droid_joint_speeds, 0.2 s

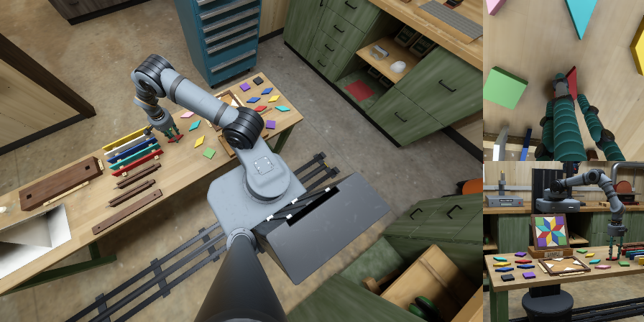R joints 3 -35 66 79 -10 40 52, 587 224 23, 0 0 -100, -51 -86 0, 45. Torso joints 811. Base. Camera -12 139 839, 31 -19 -93, -52 -85 0

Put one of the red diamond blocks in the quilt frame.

[0.03, -0.02, -0.22, 0.12, -0.03, 0.12, -0.04, 0.70, 0.000, 0.000, 0.000, 0.00]
